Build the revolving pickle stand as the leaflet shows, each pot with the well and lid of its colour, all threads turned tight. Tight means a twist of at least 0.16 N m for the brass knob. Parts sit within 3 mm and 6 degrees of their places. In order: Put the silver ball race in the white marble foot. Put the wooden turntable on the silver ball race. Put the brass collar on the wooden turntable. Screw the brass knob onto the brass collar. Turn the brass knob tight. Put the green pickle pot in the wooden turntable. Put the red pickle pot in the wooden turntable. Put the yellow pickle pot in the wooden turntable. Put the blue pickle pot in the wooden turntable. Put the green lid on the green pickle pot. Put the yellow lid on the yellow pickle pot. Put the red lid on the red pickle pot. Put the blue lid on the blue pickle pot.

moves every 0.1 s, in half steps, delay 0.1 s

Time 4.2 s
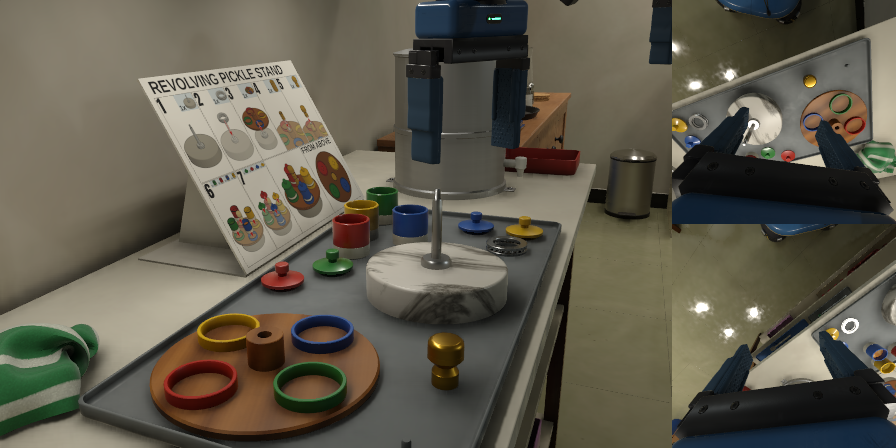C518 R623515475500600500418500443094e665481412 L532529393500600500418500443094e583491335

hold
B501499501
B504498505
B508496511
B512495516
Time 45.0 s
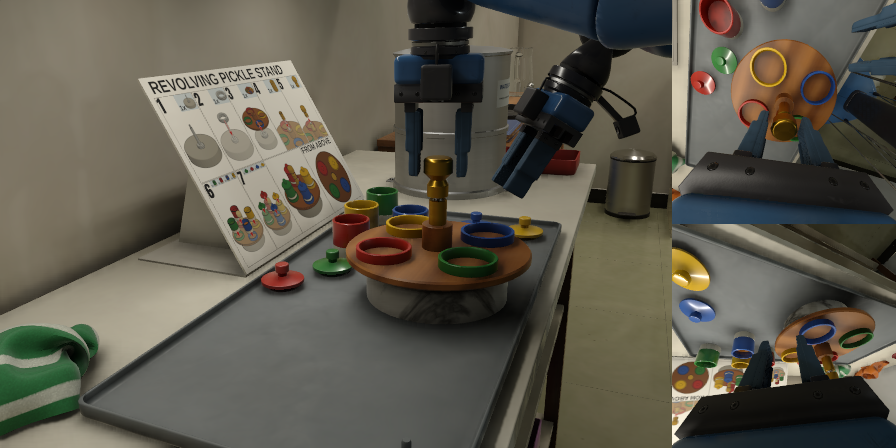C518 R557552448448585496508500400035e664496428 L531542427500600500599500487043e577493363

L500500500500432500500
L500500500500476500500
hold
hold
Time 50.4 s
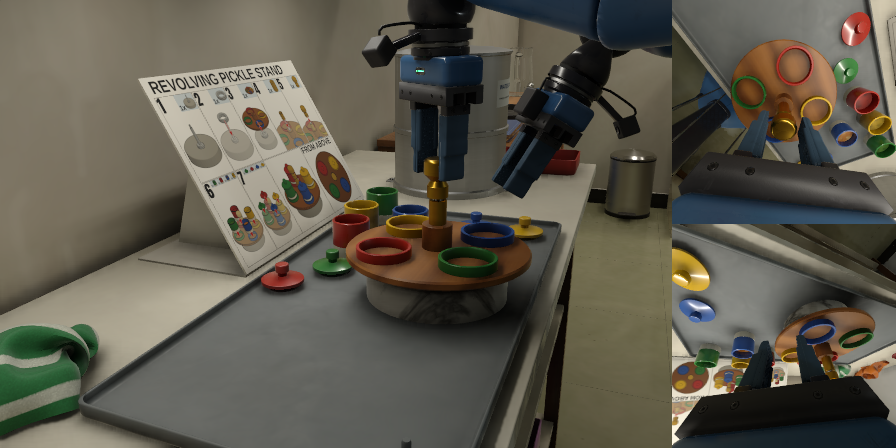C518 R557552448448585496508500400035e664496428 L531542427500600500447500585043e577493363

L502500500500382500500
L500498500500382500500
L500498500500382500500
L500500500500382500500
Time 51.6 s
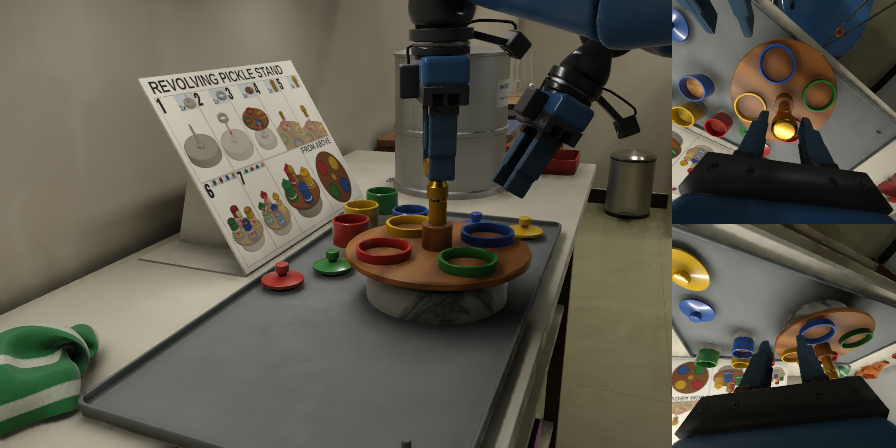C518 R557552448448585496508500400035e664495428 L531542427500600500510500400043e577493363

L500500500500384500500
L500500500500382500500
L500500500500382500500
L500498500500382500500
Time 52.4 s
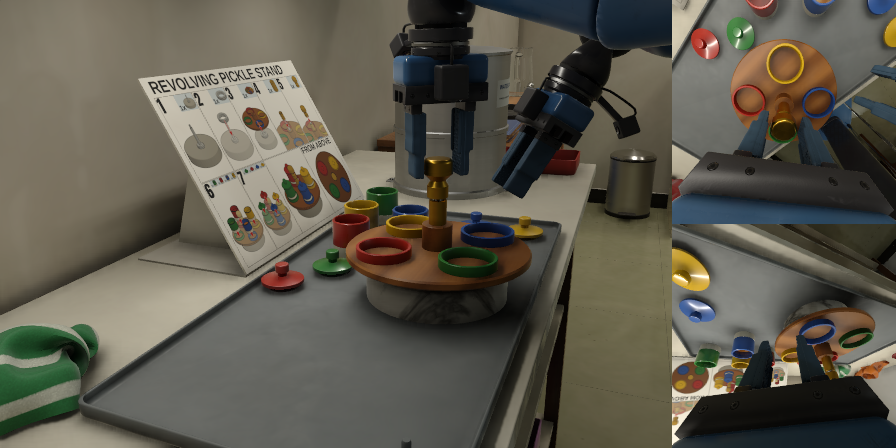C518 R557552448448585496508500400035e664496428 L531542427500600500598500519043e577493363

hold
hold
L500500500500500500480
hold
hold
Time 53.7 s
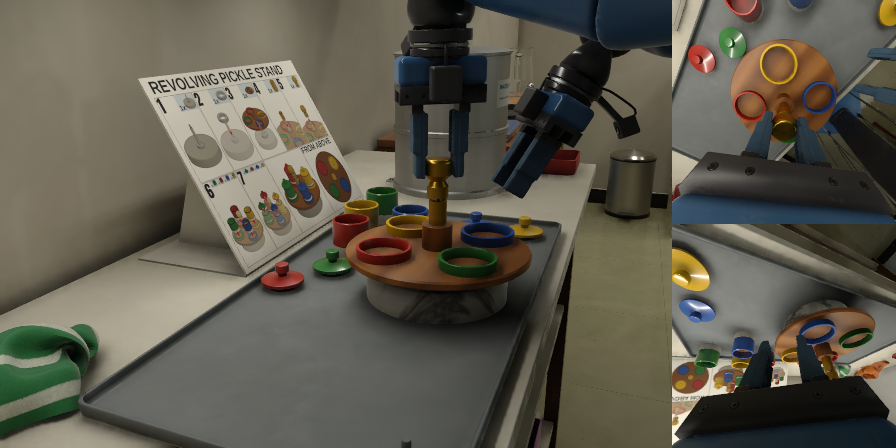C518 R557552448448585496508500400035e664496428 L531542427500600500600500503033e577493363

L500498500502618500500
L500498500502618500500
L500498500500618500500
L500498500500618500500
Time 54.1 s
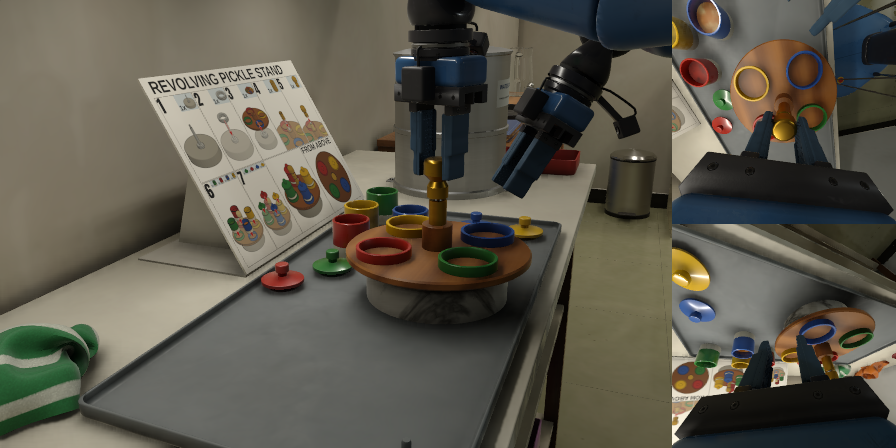C518 R557552448448585496508500400035e664496428 L531542427500600500556500417033e577493363

L500498500502618500500
L500498500502618500500
L500498500502618500500
L500498500502618500500
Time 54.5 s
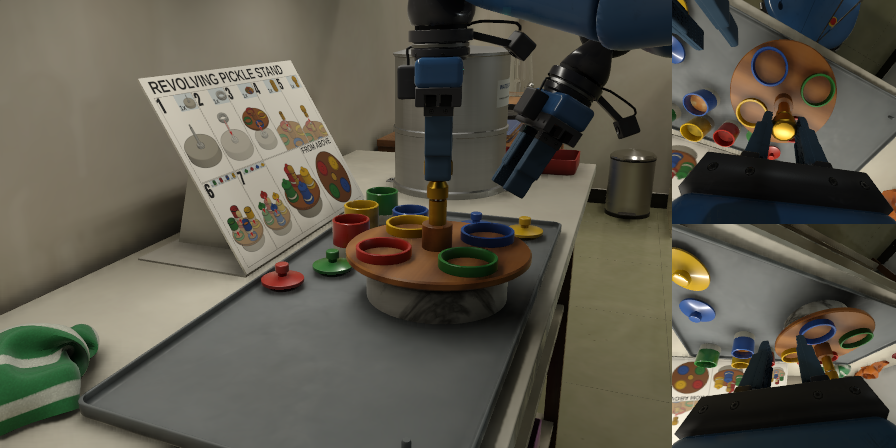C518 R557552448448585496508500400035e664496428 L531542426500600499470500405033e577493363

L500498500502618500500
L500498500502618500500
L500498500502618500500
L500498502502618498500
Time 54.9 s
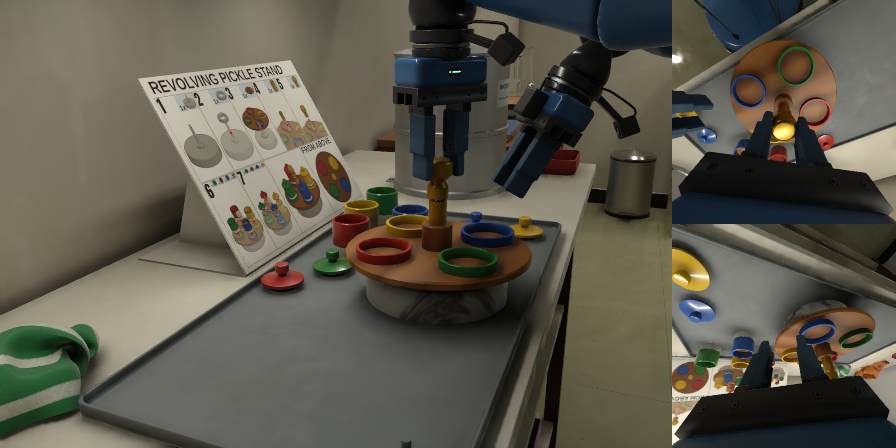C518 R557552448448585496508500400035e664496428 L531542426500600500407500463033e577493362

L500498502500618498500
L500498500500618498500
L500498500500618498500
L500498500500618498500
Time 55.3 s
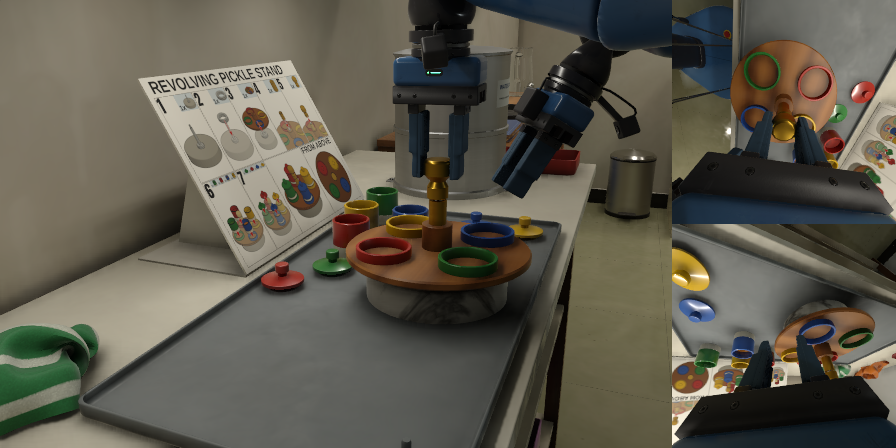C518 R557552448448585496508500400035e664496428 L531542426500600500413500550033e577493362

L500498500500618498500
L502498500500618498500
L502498500500618500500
L502498500500618500500
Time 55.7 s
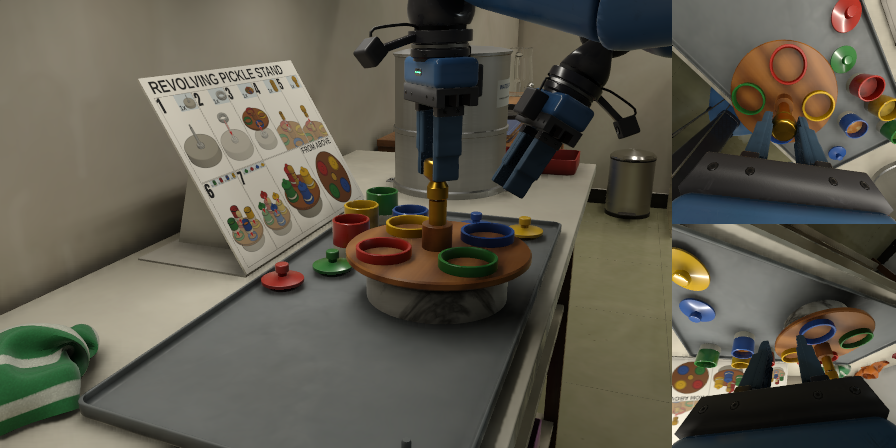C518 R557552448448585496508500400035e664496428 L531543427500600500485500599033e577493362

L502498500500618500500
L502498500500610500500
L502498500500568500500
L502498500500524500500
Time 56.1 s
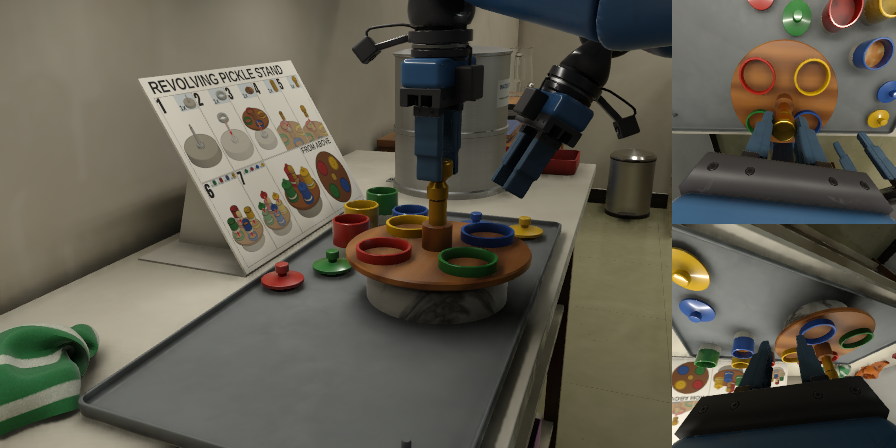C518 R557552449448585496508500400035e664496428 L531543427500600500557500582033e577493363

hold
hold
L500498500500500500510
hold
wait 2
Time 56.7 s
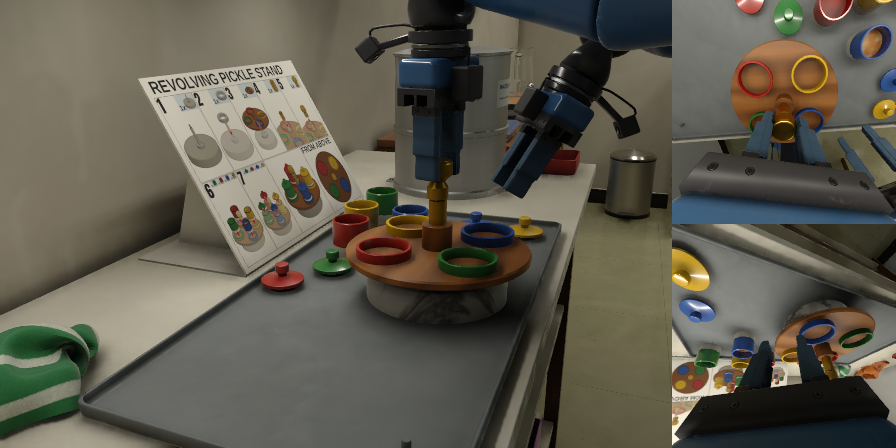C518 R557552448448585496508500400035e664496428 L531543427500600500565500576033e577493363

hold
hold
L502500500500492500500
L502500500500454500500
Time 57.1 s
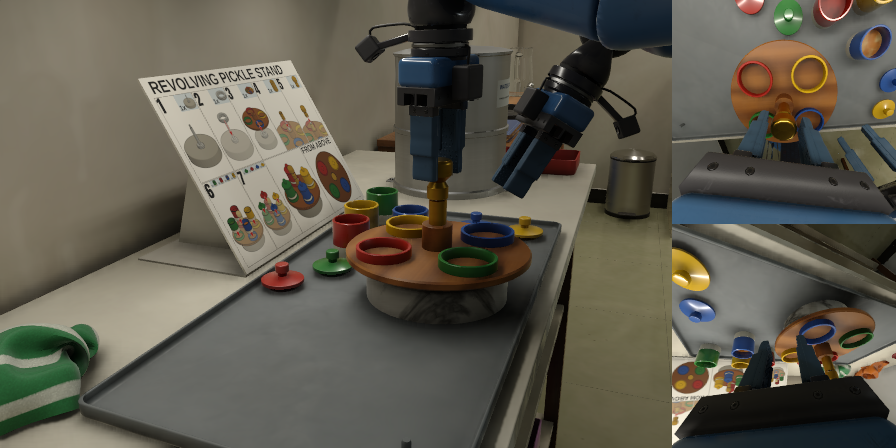C518 R557552448448585496508500400035e664495428 L531542427500600500565500576043e577493363

L500500500500412500500
L500500498500392500500
L500500498500390500500
L500500500500390500500
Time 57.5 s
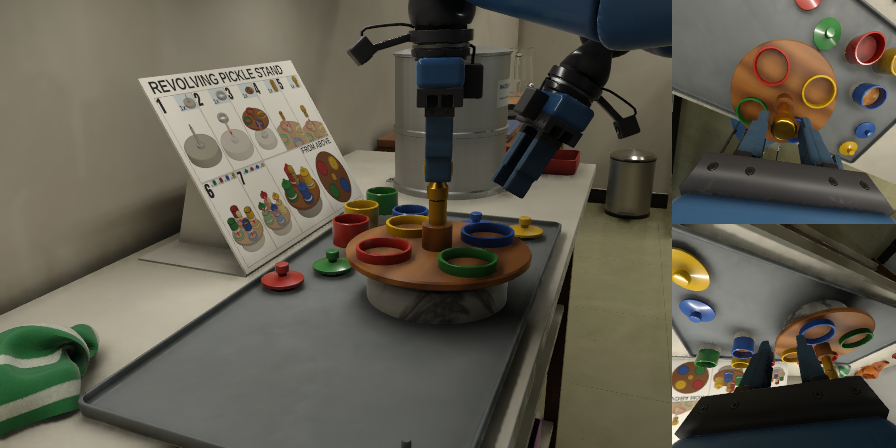C518 R557552448448585496508500400035e664495428 L531542426500600500505500600043e577493362

L500500500500390500500
L500498500500390500500
L500498500500390500500
L500500500500390498500
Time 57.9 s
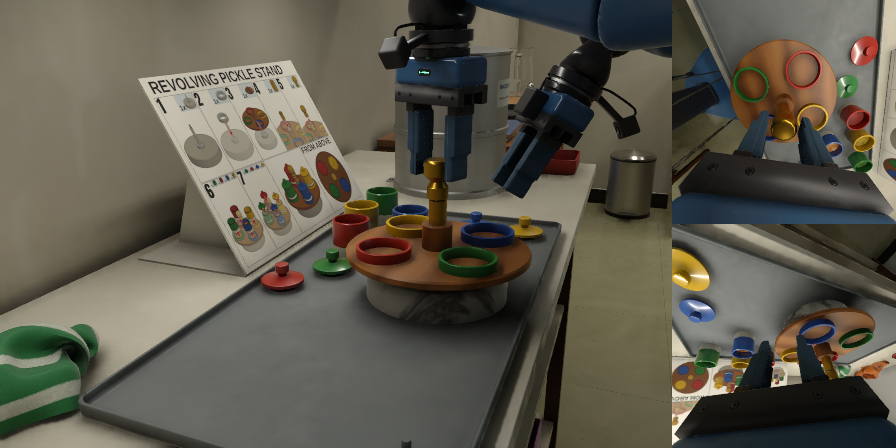C518 R557552448448585496508500400035e664496428 L531542427500600500429500571043e577493362

L500500500500390498500
L500500500498390500500
L500500500498390500500
L502500500500388500500
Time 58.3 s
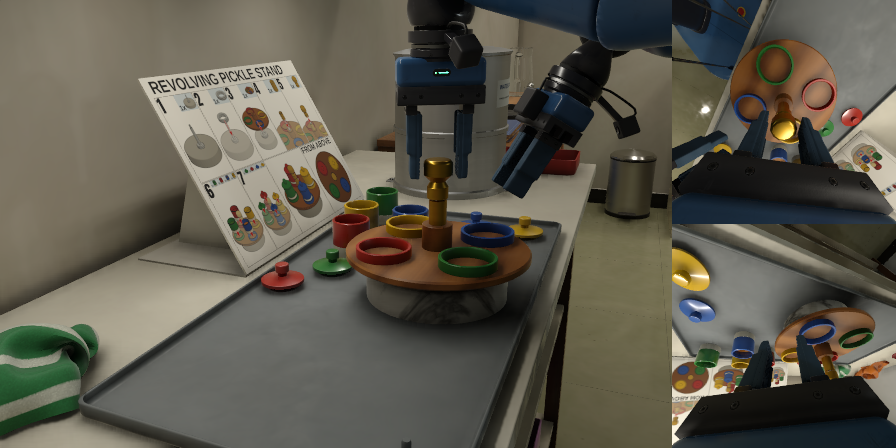C518 R557552448448585496508500400035e664496428 L531543427500600500400500495043e577493363

L502498500500388500500
L500498500500390500500
L500500500500390500500
L500500500500390500500
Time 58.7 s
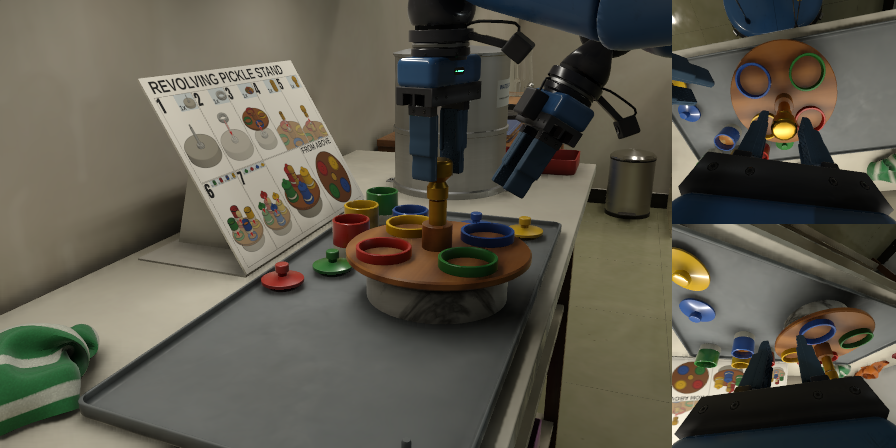C518 R557552448448585496508500400035e664496428 L531542427500600500430500429043e577493363

L500500500500390500500
L500500500500390500500
L500500500500390500500
L500498500500390500500
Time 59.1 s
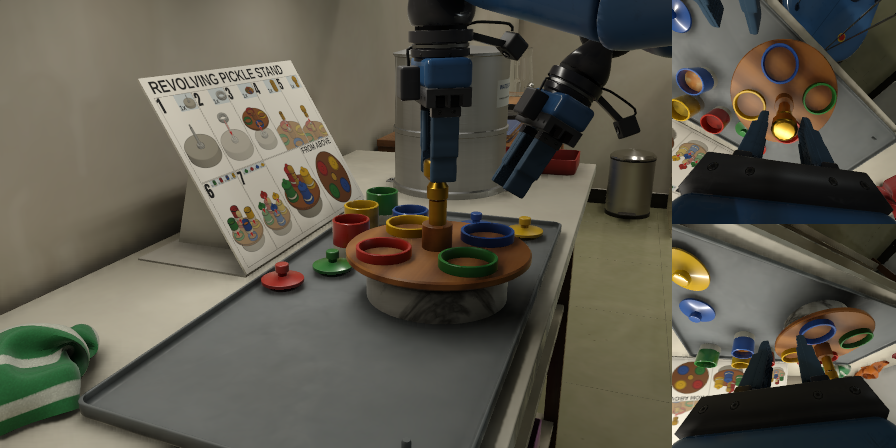C518 R557552448448585496508500400035e664496428 L531543427500600500506500400043e577493362

L500498500500390500500
L500500500500390500500
L500500500500398500500
L500500500500436500500
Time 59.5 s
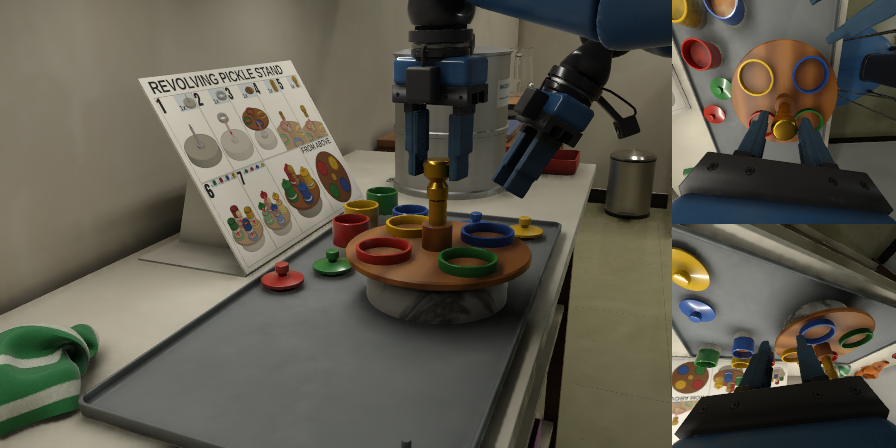C518 R557552448448585496508500400035e664496428 L531542427500600500584500446043e577493363

L500500500500478500500
hold
hold
L502498500500500500480
hold
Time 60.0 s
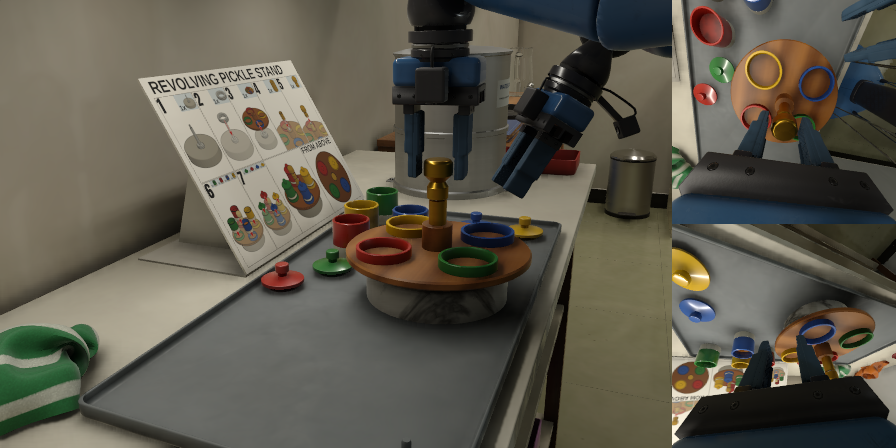C518 R557552448448585496508500400035e664496428 L531543427500600500593500462043e577493363

hold
L500500498
L500500498500508500500
L500500498500546500500
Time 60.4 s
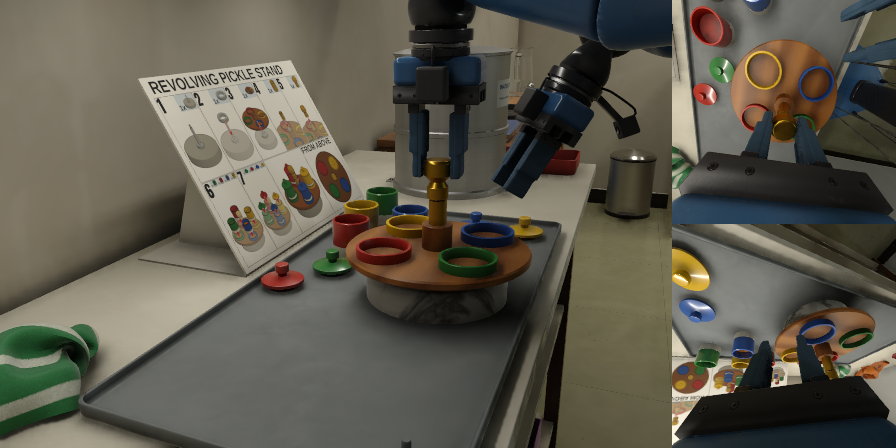C518 R557552448448585496508500400035e664495428 L531542427500600500592500462033e577493362

L500500500500586500500
L500500500500602500500
L500500500500606500500
L500500500500608500500
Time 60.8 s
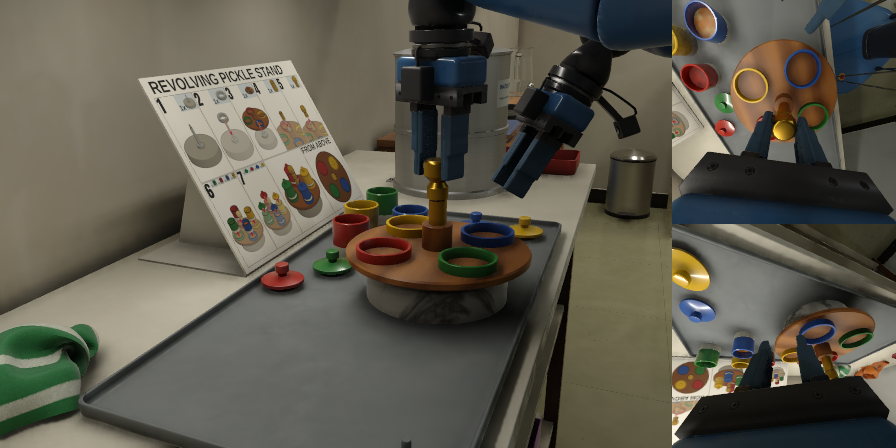C518 R557552448448585496508500400035e664495428 L531542427500600500552500415033e577493363

L500500500500608500500
L500500500500606500500
L498500500500606500500
L498500500500608500500
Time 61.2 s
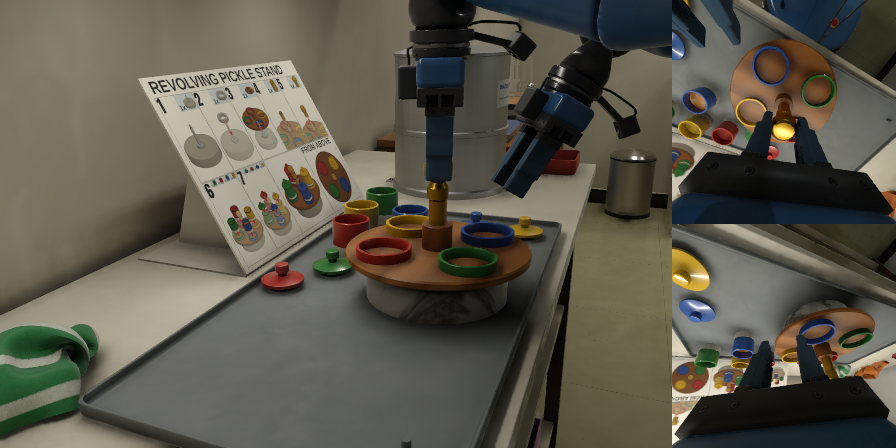C518 R557552448448585496508500400035e664496428 L531542427500600500484500401033e577493363

L500500500502608500500
L500500500502606500500
L500500500500606500500
L500500502500608498500
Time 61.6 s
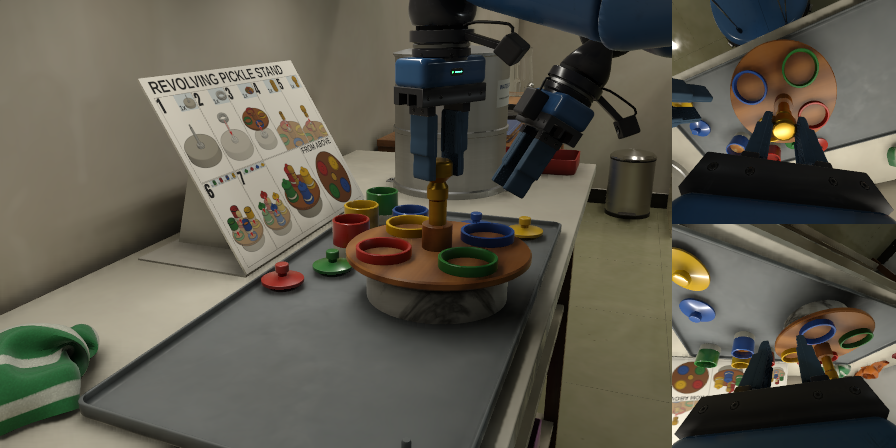C518 R557552448448585496508500400035e664496428 L531542426500600500412500453033e577493362

L500500502500608498500
L500500502502608500500
L500500502502606498500
L500500502500606498500
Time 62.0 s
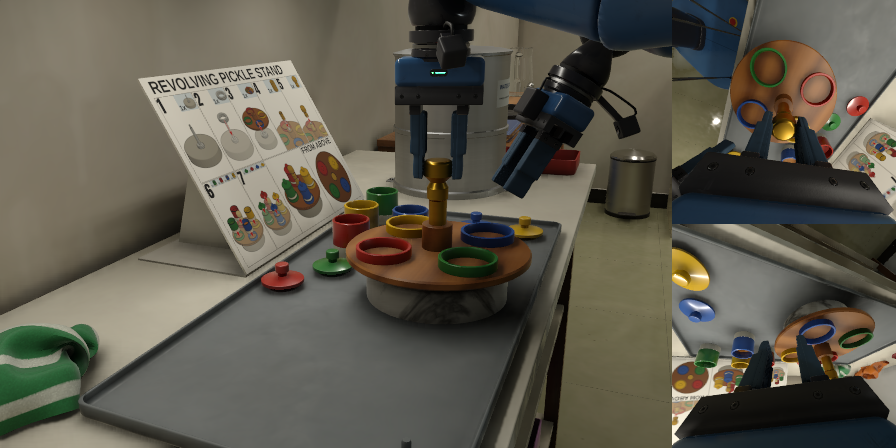C518 R557552448448585496508500400035e664496428 L531543426500600500402500522033e577493362

L500500502500604500500
L500500502500592500500
L502500500500578500500
L502500500500566500500
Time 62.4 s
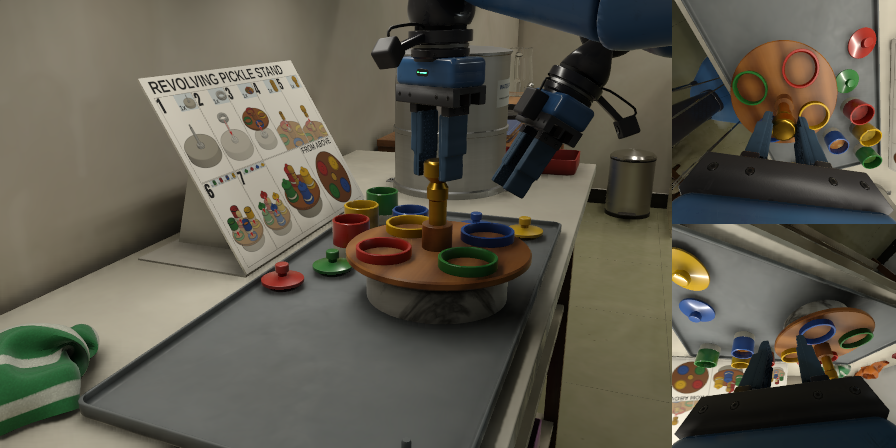C518 R557552448448585496508500400035e664495428 L531543426500600500444500583033e577493363

L502500500500556498500
L502500500500546498500
L500500500500538500500
L500500500500524500500
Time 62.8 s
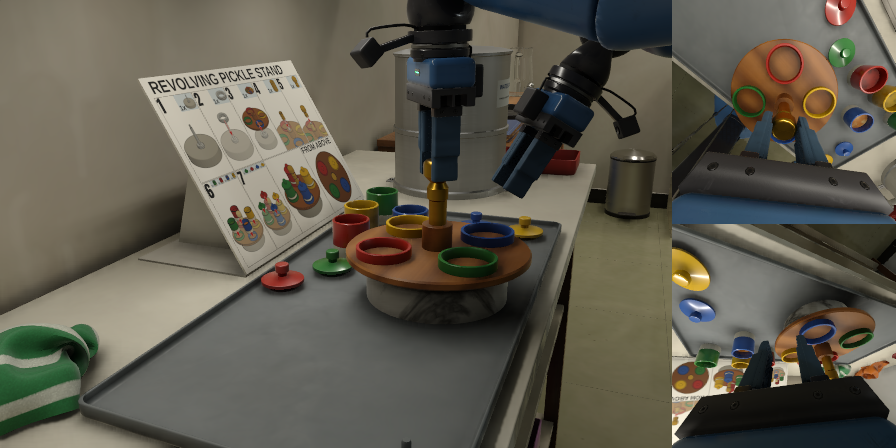C518 R557552448448585496508500400035e664495428 L531543427501600500483500599033e577493363

hold
hold
R500500500500500500530 L500500500500502500514
hold
hold
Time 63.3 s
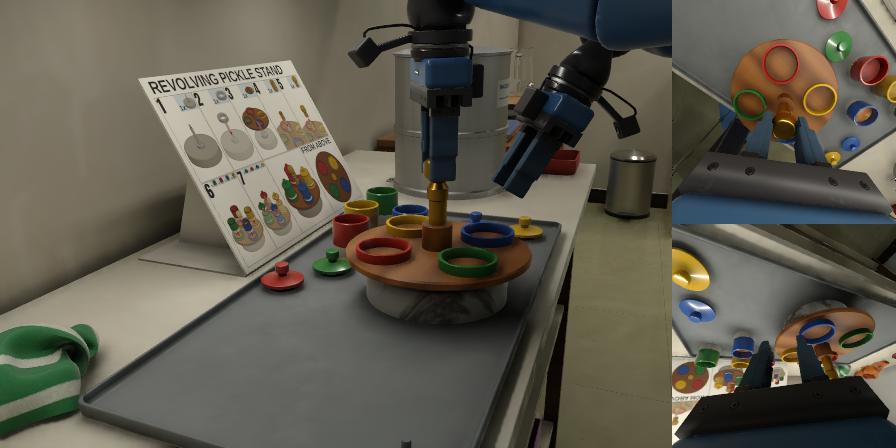C518 R557552448448585496508500400035e664495428 L531543427501600500492500600033e577493363

hold
hold
hold
R498498502 L500496500
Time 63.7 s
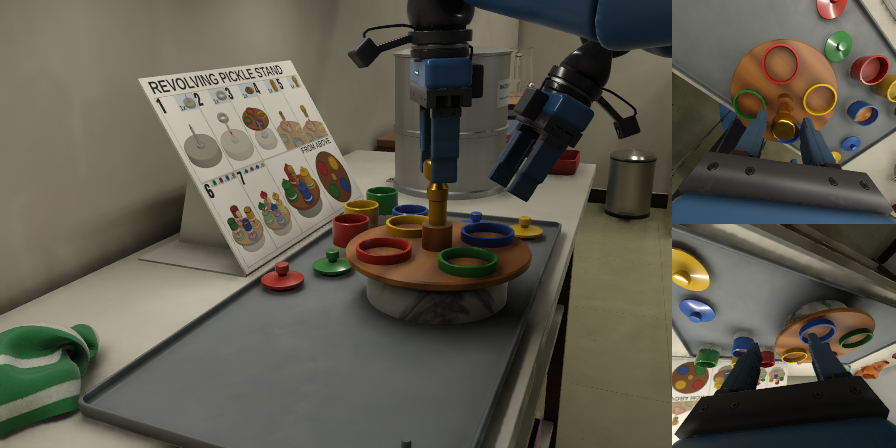C518 R557552448448585496508500400065e664496428 L531543427501600500493500600047e577493363

R487494520499502496500 L500480500
R471490542501506492500 L496462499500496500500
R455486567502510487500 L476452488500474500500
R442482587501514482500 L455452477500452500500
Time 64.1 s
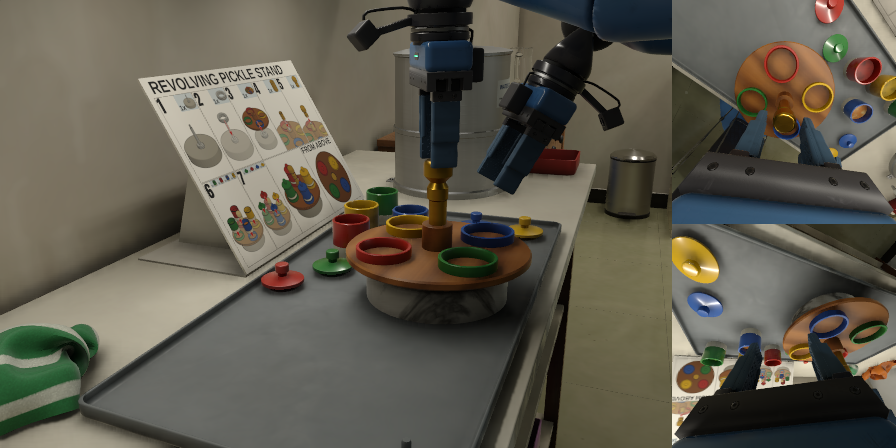C518 R554551453450587497506500400065e658497429 L531538426500600500492500600047e577493363

R433480597500516478500 L448464470500440500500
R430478601500518476500 L447478464500436500500
R432478603500518476500 L452488457500436500500
R434476601498518476500 L456492455498436500500
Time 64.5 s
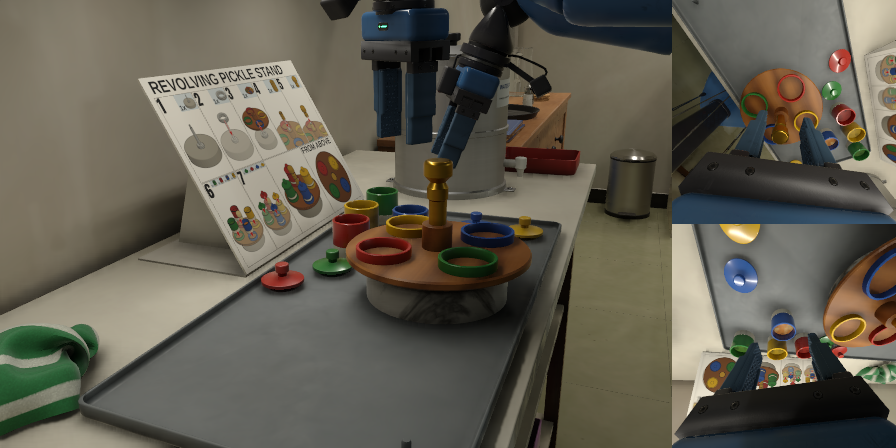C518 R540547474464593501495500400065e633498439 L520530420500600500452500588047e572492363

R436476598498518476500 L460494454498436500500
R437476594498516478500 L462496456500436500500
R446480578500510486500 L464500455500436500500
R459484558499506492500 L464500453498436500500
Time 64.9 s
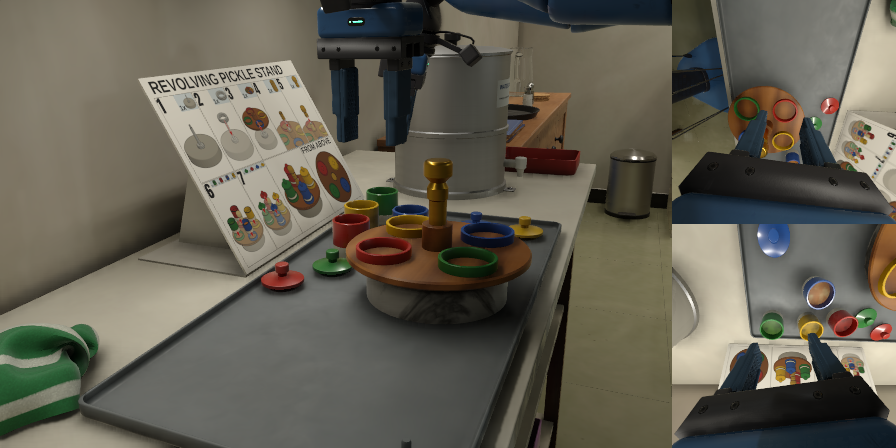C518 R525543495482598503482500402065e606489455 L511529410500600500416500554047e569492360

R479490532 L467500451498436500500
R492494512 L467500451500436500500
R498498502 L469502449500436502500
L466502445498436502500
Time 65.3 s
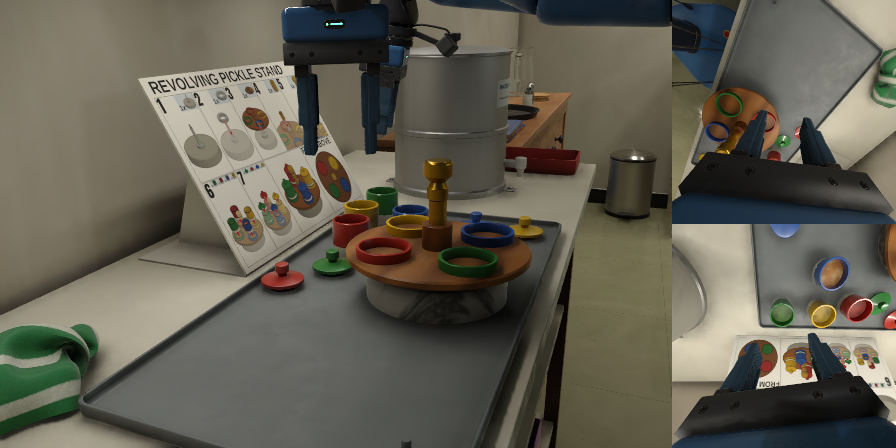C518 R519541504485599502479499402065e597483461 L503529400501600500400501508047e567492357

L464504441498436500500
L460504442500438500500
L460504444500448500500
L465504449500462500500
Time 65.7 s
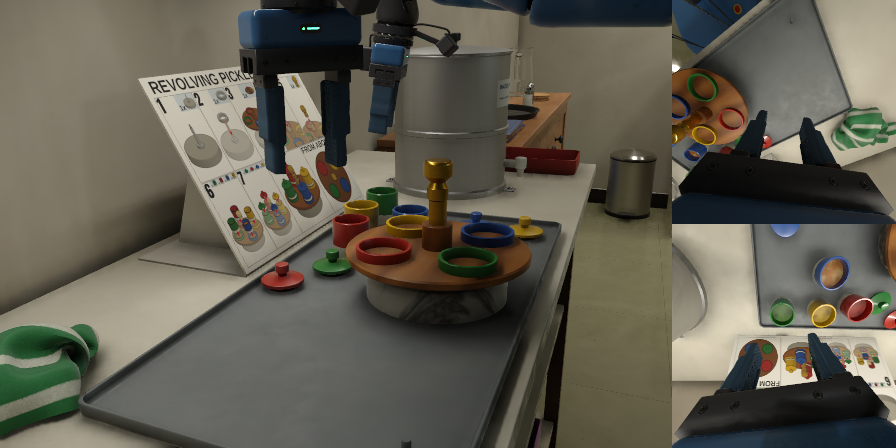C518 R519540504485599503479500402065e597483461 L495530387500600500408500460047e564492353

L478502465500480500500
L491500485
hold
L500500500
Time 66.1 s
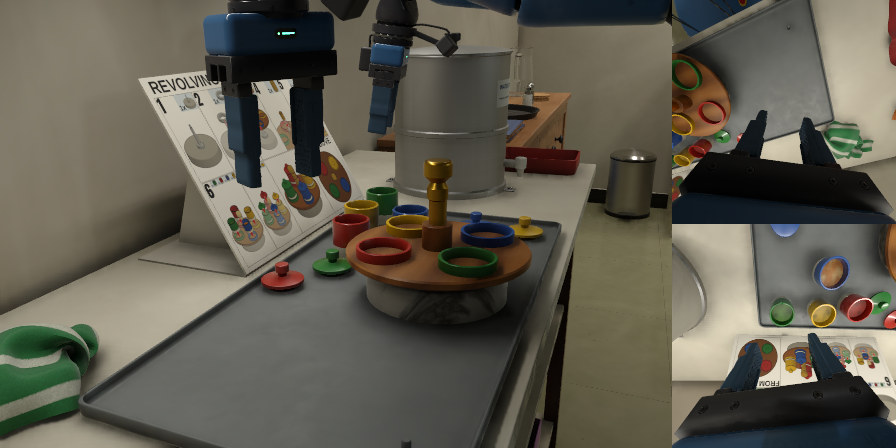C518 R519540504485599503479500402065e597483461 L490531380500600500417501444047e561491351

hold
hold
hold
R500508500e500508500 L502508498e500510500
R502522500e500524500 L502522500e500524500
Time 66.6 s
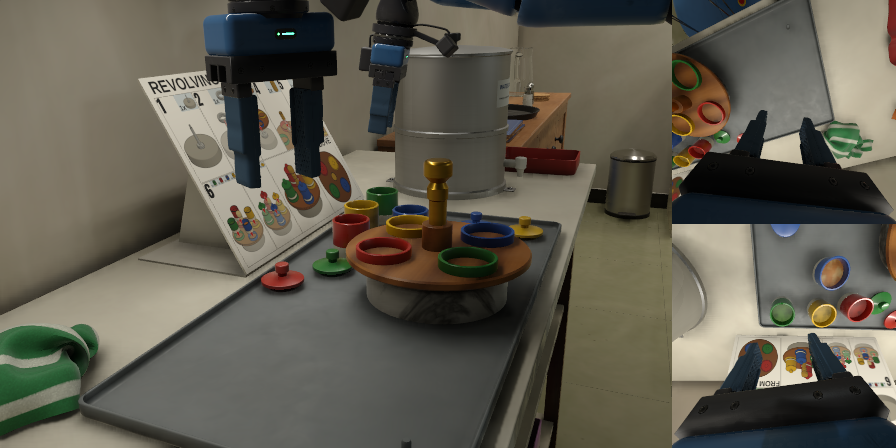C518 R519540504485599503479500402065e597483461 L490531380500600500417500444047e561491351

R502538500e500536500 L500538500e500536500
R500548500e500540500 L500548500e502540500
R498548500e498540500 L500548500e502542500
R500542500e498540500 L500542500e500542500
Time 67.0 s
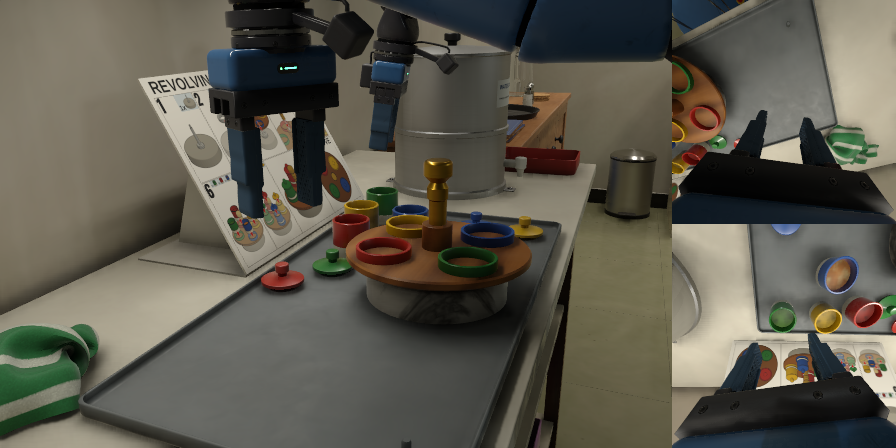C518 R519548504485599503479500402065e597489461 L490539380500600500417500444047e562498351

R500538500e500540500 L500538500e500540500
R502538500e500540500 L500540500e500540500
R502538500e500540500 L500540500e500540500
R500534500e500540498 L500534500e500540500
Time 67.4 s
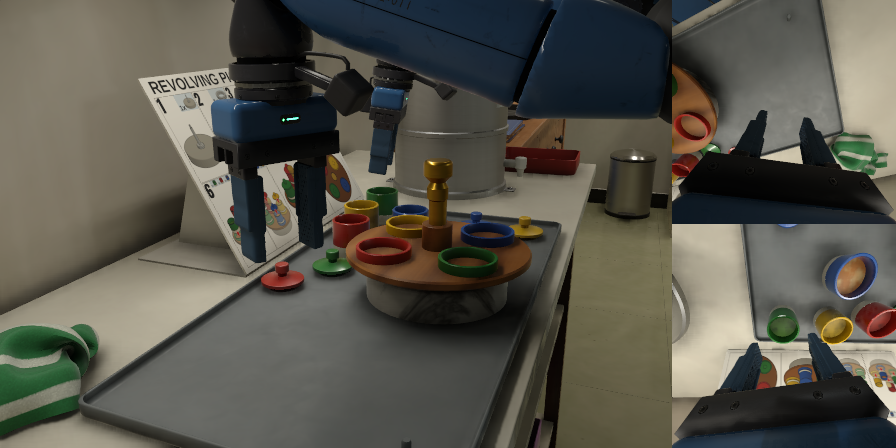C518 R519558504485599503479500402065e597498461 L490548380500600500417500444047e562507351

R500522500e500536500 L500520500e498536502
hold
hold
L502500500
